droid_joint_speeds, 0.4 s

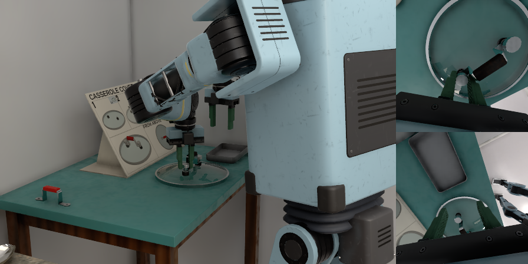R joints 67 24 -59 78 59 -100 -61, 521 -170 148, 1 -1 -100, -96 -27 0, 60. L joints 70 7 -82 66 63 -82 36, 483 15 52, 1 -1 -100, -38 -92 0, 23. Torso joints 519. Base. Camera -700 906 528, 76 -60 -24, -62 -78 0

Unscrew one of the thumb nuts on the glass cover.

[0.00, 0.00, 0.00, 0.00, 0.00, 0.00, 0.00, 0.45, 0.03, 0.00, -0.05, -0.01, 0.04, 0.02, -0.48, 0.70, 0.000, 0.000, 0.000, 0.000]
